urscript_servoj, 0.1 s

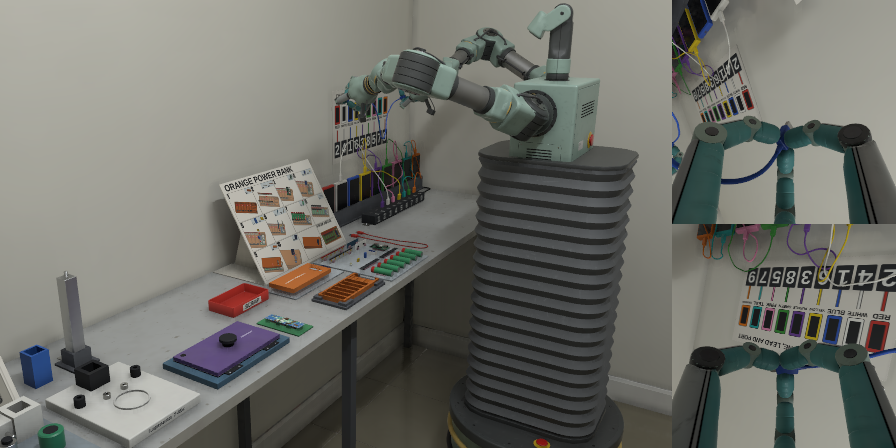R joints 120 20 -112 116 99 -127 92, 592 -156 432, 81 -43 -41, 56 78 27, 10, tips 0 -13 131, 10 -1 129, -12 9 132. L joints 131 59 -124 120 58 -35 -4, 599 212 459, 83 -41 -37, 38 91 -17, 10, tips 0 9 131, 13 -6 132, -14 -6 132. Torso joints 385. Base. Camera -471 1924 679, 52 -80 -29, -84 -54 0
servoj([2.1024, 0.3577, -1.9567, 2.0250, 1.7245, -2.2150, 1.6014]) # right
rq_move(238) # right
set_thumb([0.000, -0.013, 0.131]) # right
set_index([0.010, -0.001, 0.129]) # right
set_middle([-0.012, 0.009, 0.132]) # right
servoj([2.2819, 1.0220, -2.1569, 2.0948, 1.0121, -0.6098, -0.0660]) # left
rq_move(238) # left
set_thumb([0.000, 0.009, 0.131]) # left
set_index([0.013, -0.006, 0.132]) # left
set_middle([-0.014, -0.006, 0.132]) # left
set_torso([0.385])
set_base([0.000, 0.000, 0.0000])

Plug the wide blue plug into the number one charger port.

servoj([1.9924, 0.3146, -2.0221, 2.0568, 1.6361, -2.1891, 2.0145]) # right
rq_move(255) # right
set_thumb([-0.001, -0.004, 0.124]) # right
set_index([0.005, 0.003, 0.128]) # right
set_middle([-0.004, -0.004, 0.124]) # right
servoj([2.3349, 0.9899, -2.0909, 2.1528, 0.8243, -0.7571, -0.1128]) # left
rq_move(255) # left
set_thumb([0.000, -0.003, 0.121]) # left
set_index([-0.012, 0.005, 0.109]) # left
set_middle([0.011, 0.004, 0.110]) # left
set_base([0.000, 0.000, 0.0004])
